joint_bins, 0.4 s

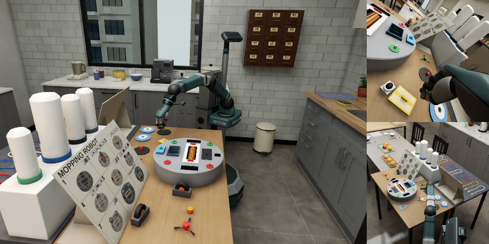R joints 98 45 52 46 0, -32 -731 958, 0 0 -100, -15 -99 0, 0, tips 15 42 124, 24 50 125, 6 50 125. Torso joints 473. Base. Camera 756 -1708 1495, -51 78 -37, 83 55 2

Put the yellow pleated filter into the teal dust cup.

123 125 145 115 128 0 128 128 128 128 128 128 128 128 128 128 128 128 128
